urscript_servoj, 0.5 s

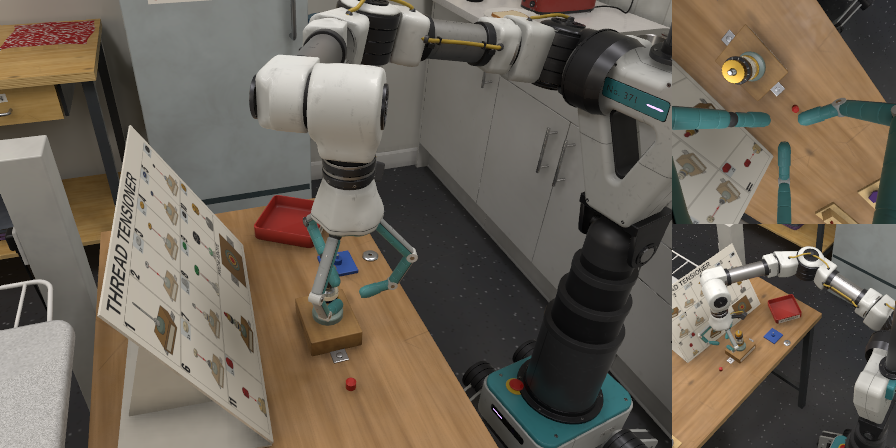R joints 107 13 -93 66 -80 94 135, 615 46 119, 0 0 -100, -14 99 0, 34, tips 0 -23 167, 21 12 168, -20 12 167. Torso joints 271. Camera 867 518 640, -36 -73 -58, -90 44 1
servoj([1.8730, 0.2296, -1.6207, 1.1605, -1.3975, 1.6396, 2.3645])
rq_move(205)
set_thumb([0.000, -0.023, 0.167])
set_index([0.021, 0.012, 0.168])
set_middle([-0.020, 0.012, 0.167])
set_torso([0.271])

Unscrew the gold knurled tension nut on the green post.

servoj([1.9009, 0.3742, -1.6266, 1.2808, -1.3797, 1.6522, 2.7333])
rq_move(204)
set_thumb([0.000, -0.023, 0.166])
set_index([0.020, 0.012, 0.167])
